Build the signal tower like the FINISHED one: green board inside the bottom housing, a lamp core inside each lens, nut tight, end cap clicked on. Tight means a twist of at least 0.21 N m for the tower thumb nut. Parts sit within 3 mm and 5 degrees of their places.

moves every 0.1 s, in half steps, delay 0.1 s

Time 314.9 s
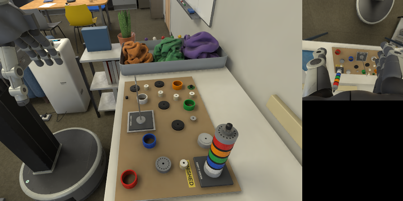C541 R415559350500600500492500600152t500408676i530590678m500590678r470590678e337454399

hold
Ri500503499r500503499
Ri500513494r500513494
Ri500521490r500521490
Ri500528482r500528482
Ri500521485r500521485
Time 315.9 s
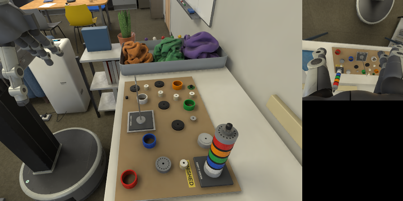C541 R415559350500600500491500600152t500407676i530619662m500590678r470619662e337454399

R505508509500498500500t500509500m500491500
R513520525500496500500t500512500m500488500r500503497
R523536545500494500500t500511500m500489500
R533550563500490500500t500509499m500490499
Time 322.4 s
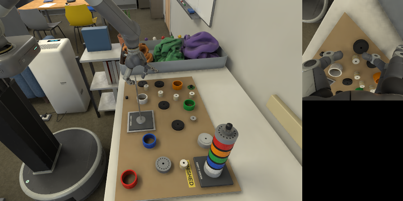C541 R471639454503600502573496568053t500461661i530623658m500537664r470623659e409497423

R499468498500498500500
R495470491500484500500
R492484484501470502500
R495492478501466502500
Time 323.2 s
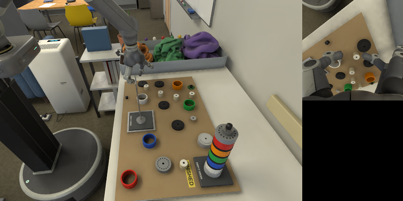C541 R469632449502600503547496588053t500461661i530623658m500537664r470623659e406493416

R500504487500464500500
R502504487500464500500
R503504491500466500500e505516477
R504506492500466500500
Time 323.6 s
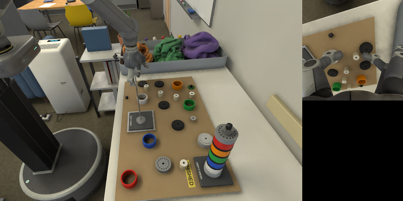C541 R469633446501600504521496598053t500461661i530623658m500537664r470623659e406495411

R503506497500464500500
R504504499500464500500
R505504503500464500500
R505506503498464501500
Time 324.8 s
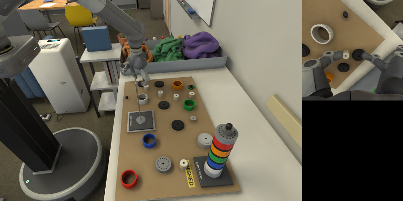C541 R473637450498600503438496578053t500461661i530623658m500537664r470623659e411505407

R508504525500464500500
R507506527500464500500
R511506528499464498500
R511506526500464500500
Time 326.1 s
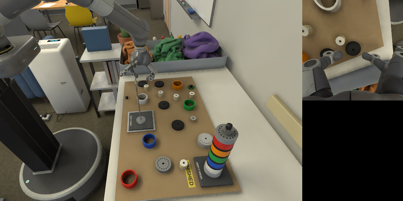C541 R476641459496600502409496542053t500461661i530623658m500537664r470623659e415513413

R499538504e509526501
R498532501e508524497
R500524500t500503497m500496496
R500516500t500505496m500495496
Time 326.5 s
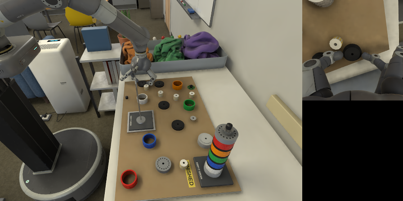C541 R476648460496600501409496542053t500461661i530623658m500537664r470623659e417518413

R498516501t500501501i500501499m500496500
Rt500503501i500499501m500495501r500499501
Ri500497502r500497502
R496508501i500497503r500497503
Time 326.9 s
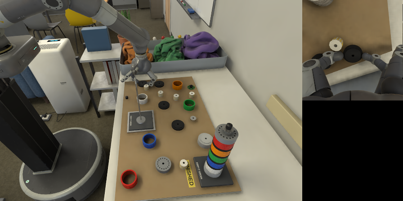C541 R476650460497600501409497542052t500462659i530622659m500536662r470622659e417519413

R496504501i500497503r500497502
R498504501i500495504r500495504
R498502501i500497502
Rr500495504
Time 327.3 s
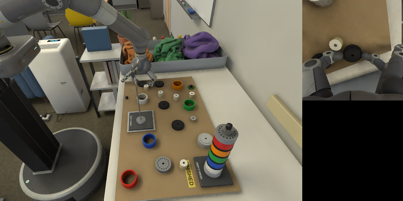C541 R476649460497600501409497542051t500461660i530616664m500536663r470617663e417518413

R498502501
R498500501
hold
R498500501r500500499
R498498501
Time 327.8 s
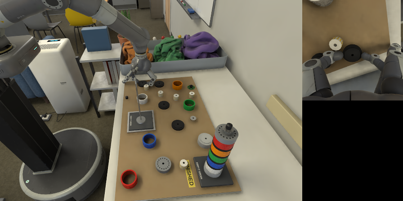C541 R476649460497600502409496542051t500461661i530612668m500535663r470613666e417518413

R500498500r500499500
R500496500m500496498
R500494500
R500494500t500503499
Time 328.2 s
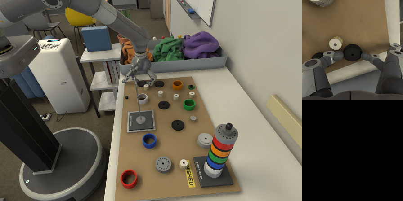C541 R476648461496600502409496542047t500463661i530612668m500534662r470612666e417517413

Rt500503499m500497499
Rr500499501
Rt500503498i500505497m500496498r500498502
Rt500504498i500504497m500494498r500496503
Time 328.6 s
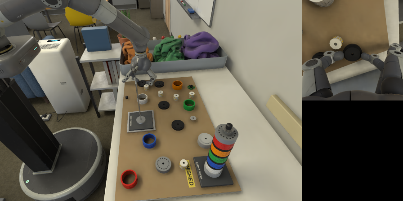C541 R476648461496600502409496542047t500463660i530612668m500534662r470612667e417517413

R499498498i500502498r500495503
R501486496500502500500t500505498i500498501m500492497r500495503
R499472492500508500500t500506498i500495503m500491497r500494503
R500464475500518500500i500492505r500494503
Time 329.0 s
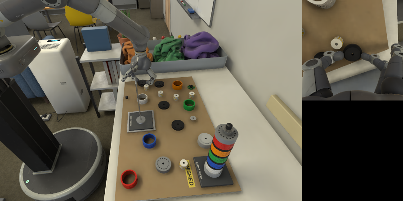C541 R476646460497600502410496543047t500463660i530613666m500534662r470607670e416516413

R500464456500528500500t500507497i500492505m500490496r500494503
R499474435500534500500i500492505m500489496r500494503
R501482420500534500500i500492505r500494503
R502488411500534500500
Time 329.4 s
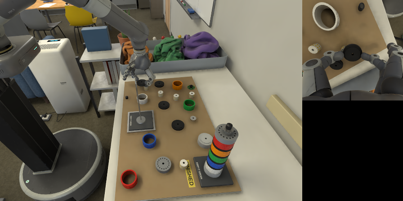C541 R476639446497600502424497564047t500463660i530603672m500534662r470599674e412508405

R502492411500532500500
R502496417500532500500i500497501r500497501e483496455
R503494425500530500500
R503494444498526501500
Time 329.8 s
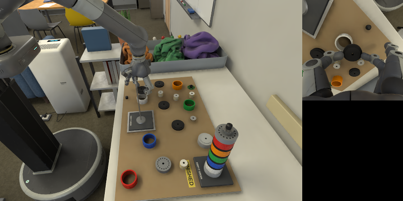C541 R477637428498600503442496581047t500463660i530598675m500534662r470595676e408506395

R501494464498518501500i500497501
R501498483500510500500
hold
hold
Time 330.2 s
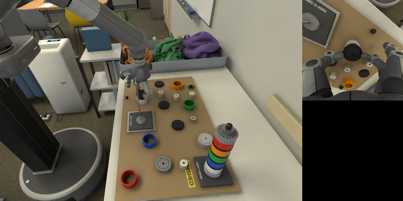C541 R477636423498600503450497586047t500463660i530596676m500534662r470594676e407505393

hold
hold
hold
R501512502498500501500
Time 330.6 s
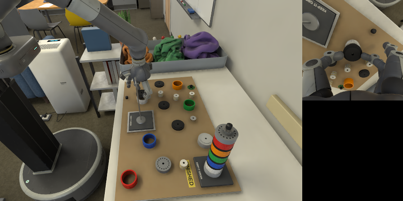C541 R477636423498600503450497586047t500463660i530596676m500534662r470594676e407505393

R499522504496500501500
R499522504
R500514500t500505498m500491497
R499506498t500502499m500497499
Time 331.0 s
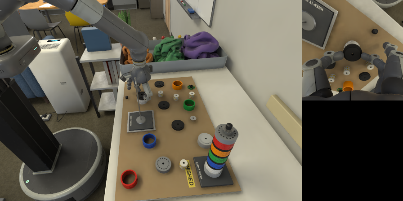C541 R477641423498600501450498586047t500463660i530596676m500534662r470594676e408508395

Rt500499501m500501501
R500500500t500498503m500502503
R499498498
R501496497t500499501i500511494m500501501r500511495
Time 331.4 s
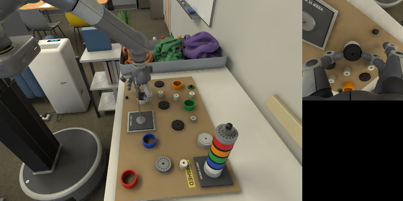C541 R477641423498600501450498586051t500462662i530596676m500536665r470594676e408508395

R502496499i500513493r500513494
R500492500i500518490m500501500r500515492
R500488500i500517489r500515490
R500480500t500499500i500514490r500515490
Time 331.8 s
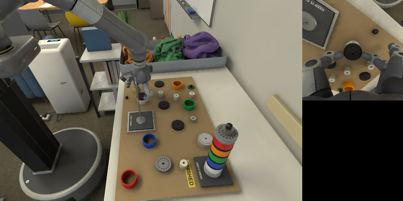C541 R477639423498600501449498586051t500462662i530613666m500536665r470610668e408507395

R500478500i500510492m500501500r500512491
R498484501i500506495r500509493
Ri500504496
R500500500r500503497
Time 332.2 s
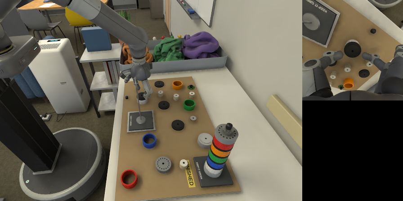C541 R477636423498600501450498586053t500461662i530623658m500537665r470620661e407505395

Rr500505496
R500500500500502500500t500500499m500500499
R505498503500514500500
R510494505500528500500r500504496
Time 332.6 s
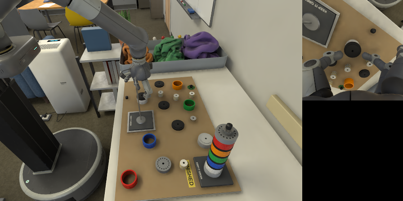C541 R478636423498600501454498589053t500461662i530624657m500537664r470622659e407505395

R511494509498534501500
R513494513497536499500
R516496516499536498500r500504496
R516496516500536500500
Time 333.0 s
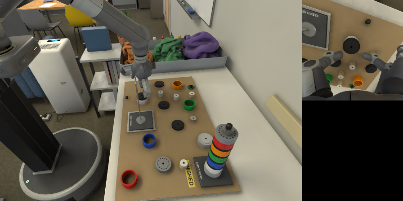C541 R481635426499600501480499598053t500461661i530624657m500537664r470621660e408504399

R515498518500536500500
R516500522500536500500
R517500526500536500500
R520500527500534500500
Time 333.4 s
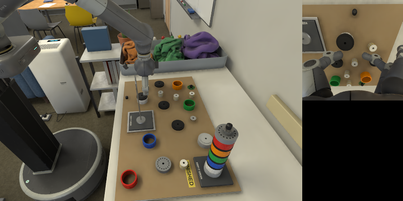C541 R484634430498600501508499600053t500461661i530624657m500537664r470622660e411506405

R520502529500534500500
R521504531499536498500
R522502535499536498500
R523502537500536500500e514518529
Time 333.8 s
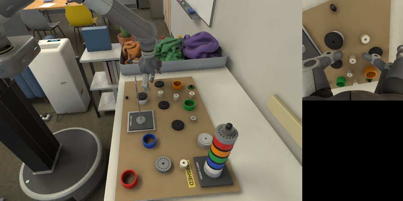C541 R489635438499600501535499594053t500461661i530624657m500537664r470622660e413508412

R527504542500536500500e515524531
R527508544500534500500
R525506544499534498500
R522506541499536498500
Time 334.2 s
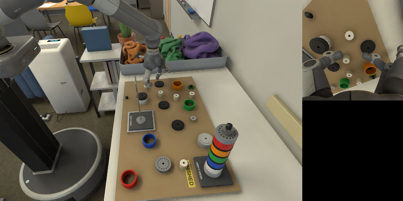C541 R495636447499600501560499580053t500461661i530624657m500537664r470622660e416514420

R523504537500536500500
R519504532500534500500
R517504526499534498500
R514502523499534498500
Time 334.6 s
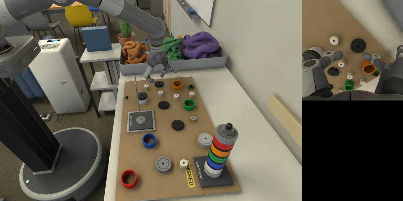C541 R499637454500600501580500560053t500461661i530624657m500537664r470622660e418519427

R510502518500534500500
R509502514500536500500
R504502507500536500500
R501500502499534498500
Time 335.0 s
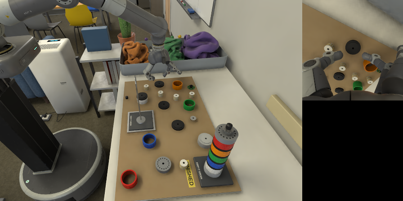C541 R501638457499600501592500539053t500461661i530624657m500537664r470622660e419521431

R498500501499534498500
R500498500500534500500
R501498502500534500500
R500500500499536498500
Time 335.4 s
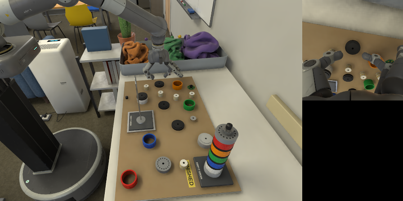C541 R501638458500600500600500510053t500461661i530624657m500537664r470622660e418520433

R500500500499536498500
R500498500500534500500
R500500500500534500500
R501500502499534498500
